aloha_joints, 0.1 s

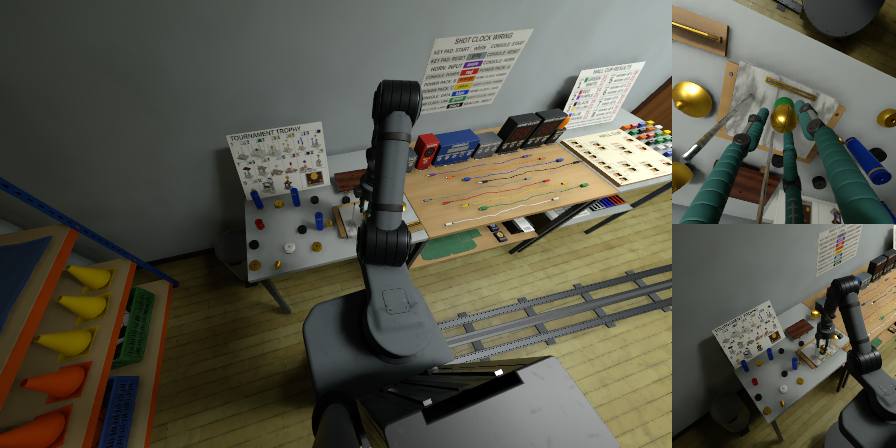R joints 9 13 41 123 -5 18 -88, 506 -145 850, 0 -1 -100, -88 48 -1, 48. Torso joints 791. Base. Head -17 56. Camera 8 148 1613, 53 -16 -83, -29 -96 0
[0.160, 0.228, 0.724, 2.146, -0.089, 0.308, -1.529, 0.38, 0.791, 0.000, 0.000, 0.000, -0.296, 0.981]

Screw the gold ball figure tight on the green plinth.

[0.249, 0.098, 0.720, 2.158, -0.075, 0.297, -2.011, 0.38, 0.791, 0.000, 0.000, 0.000, -0.297, 0.981]
